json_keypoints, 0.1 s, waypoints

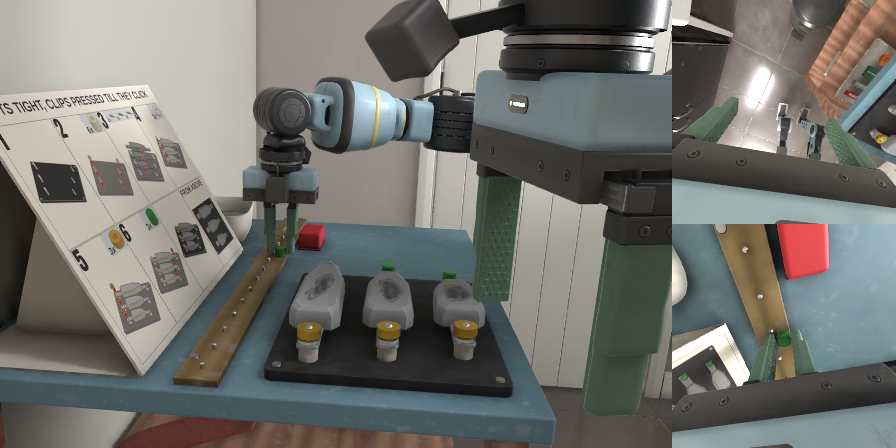R 577 -446 27, 0 0 -100, -97 24 0, 20. L 492 207 182, 0 0 -100, 0 -100 0, 110. Base. Camera 640 464 303, -16 -95 -25, -99 15 3
{"right": {"points": [576.9, -446.0, 146.9, 596.1, -450.6, 26.9, 557.7, -441.0, 26.9]}, "left": {"points": [492.4, 207.1, 302.3, 492.4, 142.1, 182.3, 492.2, 272.1, 182.3]}, "base": [0.0, 0.0, 0.000]}

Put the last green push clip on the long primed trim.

{"right": {"points": [576.6, -445.4, 147.9, 586.5, -448.1, 27.9, 567.1, -443.2, 27.9]}, "left": {"points": [492.6, 207.0, 302.1, 492.6, 141.9, 182.1, 492.4, 271.9, 182.1]}, "base": [0.4, 0.1, 0.000]}
